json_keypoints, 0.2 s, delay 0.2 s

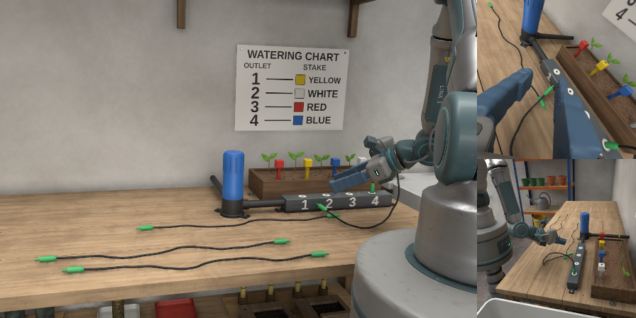R 586 -91 112, 66 57 -49, 71 -68 16, 42. Base. Camera -401 451 405, 94 -25 -22, -25 -97 3
{"arm": {"points": [506.7, -159.8, 170.7, 563.7, -70.3, 106.7, 607.7, -112.5, 116.7]}, "base": [0.0, 0.0, 0.000]}

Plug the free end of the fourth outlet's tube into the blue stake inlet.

{"arm": {"points": [502.3, -131.5, 135.1, 586.7, -54.1, 87.5, 616.8, -107.6, 94.1]}, "base": [0.1, -0.2, 0.000]}
